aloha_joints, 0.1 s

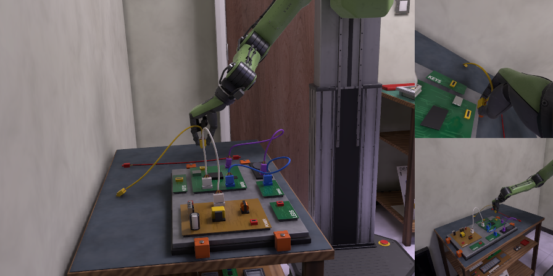R joints 5 43 74 -83 91, 391 -596 904, -2 -9 -100, -12 -99 10, 6, tips 10 30 125, 16 57 126, 6 45 62, -10 43 56. Torso joints 844. Base. Camera 1671 -613 1271, -96 3 -27, 4 100 -5
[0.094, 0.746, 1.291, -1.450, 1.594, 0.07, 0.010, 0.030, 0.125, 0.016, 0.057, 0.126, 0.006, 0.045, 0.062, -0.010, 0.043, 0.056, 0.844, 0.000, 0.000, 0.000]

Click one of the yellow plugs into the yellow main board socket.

[0.092, 0.749, 1.300, -1.459, 1.595, 0.00, 0.016, 0.051, 0.118, 0.019, 0.036, 0.118, 0.006, 0.045, 0.062, -0.010, 0.043, 0.055, 0.838, 0.000, 0.000, 0.000]
